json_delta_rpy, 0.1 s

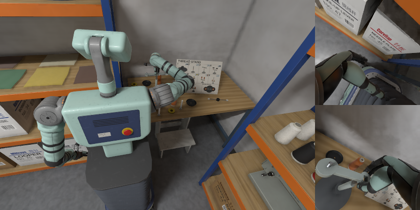R 572 -332 977, -1 -3 -100, 89 -45 1, 27, tips 14 18 104, 18 58 106, 4 58 105. L 195 261 505, 6 -90 -43, -42 -42 81, 81, tips 13 10 103, 18 -89 104, 3 -89 105. Base. Camera -459 -76 1657, 68 -19 -70, -21 -98 6

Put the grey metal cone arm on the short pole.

{"right": {"position": {"x": 0.0, "y": -0.3, "z": -2.3}, "grip": 0.15}}
